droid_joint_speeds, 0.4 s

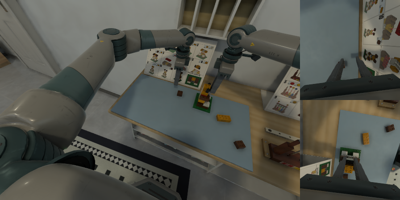R joints 97 17 -97 77 -83 86 149, 693 -63 134, 1 0 -100, -100 -1 -1, 31. L joints 90 21 -95 67 92 -85 -37, 742 142 77, 0 -1 -100, 99 13 0, 48. Torso joints 574. Camera 126 34 577, 59 29 -75, 43 -90 0

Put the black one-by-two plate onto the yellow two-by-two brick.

[0.01, 0.01, 0.00, 0.03, -0.01, -0.01, 0.02, 0.66, 0.00, 0.00, 0.00, 0.01, 0.00, 0.00, 0.01, 0.62, 0.001]
